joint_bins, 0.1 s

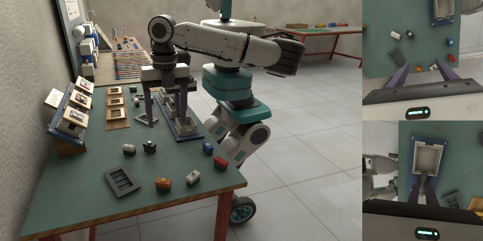R joints 89 -12 -94 89 -91 86 9, 313 140 49, 0 0 -100, 100 3 0, 18. L joints 118 71 -104 97 -80 101 -63, 429 420 188, 0 0 -100, -100 -3 0, 88. Torso joints 269. Base. Camera 531 987 508, -22 -85 -49, -97 25 -1

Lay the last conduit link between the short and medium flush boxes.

128 128 128 128 128 128 128 116 128 128 128 128 128 128 128 175 128 128 128 128
